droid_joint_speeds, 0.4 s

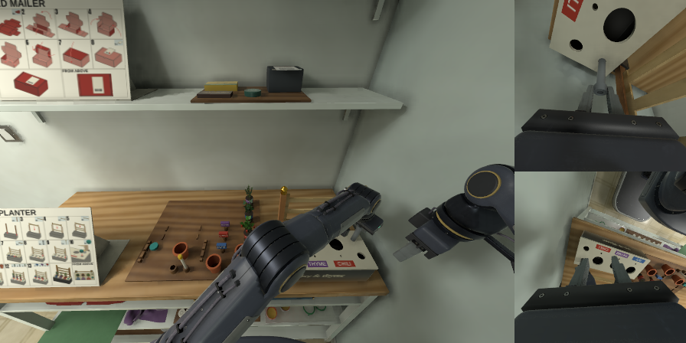R joints 13 -21 -2 105 -14 84 -42, 274 -359 332, 15 7 -99, -43 90 0, 41. L joints -62 73 -13 41 4 53 -6, 446 -384 195, 25 -42 -87, 86 50 0, 24. Torso joints 551. Base. Camera 59 -4 721, 81 -1 -59, -1 -100 0

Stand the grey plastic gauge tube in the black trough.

[0.00, 0.00, 0.00, 0.00, 0.00, 0.00, 0.00, 0.62, -0.01, 0.04, -0.05, 0.08, 0.07, -0.11, -0.04, 1.00, 0.000, 0.000, 0.000, 0.000]
